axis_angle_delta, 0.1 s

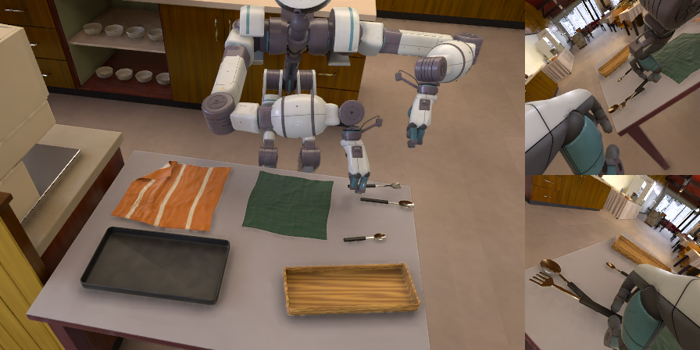R 767 174 42, 0 1 -100, 100 5 0, 0, tips 24 43 133, 27 71 136, 9 54 80. L 617 380 125, 0 0 -100, -98 17 0, 12, tips 24 -35 133, 26 -81 135, 8 -54 93. Base. Camera 1760 -144 997, -74 0 -67, -1 100 2

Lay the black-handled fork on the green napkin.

right position: 0.0 0.0 0.0; rotation: -0.25 0.87 -0.43 0.1; thumb: 0.2 1.1 -0.5; index: 0.2 -1.1 -0.6; middle: 0.0 0.2 -0.2
left position: 0.0 0.0 0.0; gripper: 1.3; thumb: 0.0 0.0 0.0; index: 0.0 -0.1 0.0; middle: 0.0 -0.1 0.0
base: 0.0 0.0 0.0
